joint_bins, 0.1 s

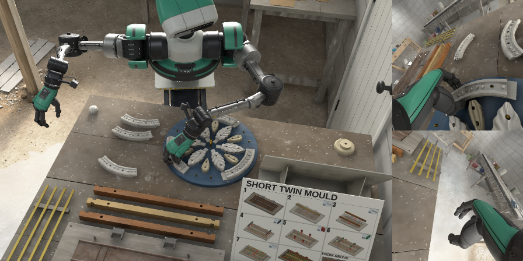R joints 128 110 -92 120 66 -87 45, 400 -535 123, -1 0 -100, 77 -63 -1, 46, tips 15 16 124, 24 77 125, 6 77 125, -9 40 66, -21 39 59. L joints 96 27 -80 91 85 -60 2, 548 -56 36, -3 -2 -100, -47 88 0, 29, tips 15 -24 124, 24 -68 126, 7 -68 125, -10 -42 56, -22 -41 51. Torso joints 164. Base. Camera 1579 -47 1309, -68 5 -73, 5 100 1

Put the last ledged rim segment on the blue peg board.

128 128 128 128 128 128 128 124 128 128 128 128 128 128 128 128 128 128 128 128 128 128 128 128 128 128 128 127 129 128 38 128 140 135 128 122 131 128 122 131 128 128 128 128 128 128 128 128 128 128
